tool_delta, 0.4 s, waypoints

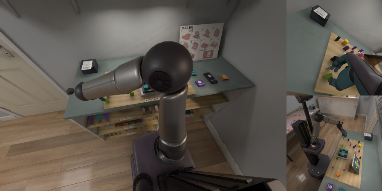R -249 524 361, 0 100 0, 3 0 100, 22, tips 15 28 124, 24 65 126, 6 65 125, -10 40 66, -21 39 59. Base. Head -12 54. Camera 1418, 0 81 58, 100 0 0

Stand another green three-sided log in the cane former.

R499500514500500500490t500505500i500495500m500495500r500500500l501500500 B500500500
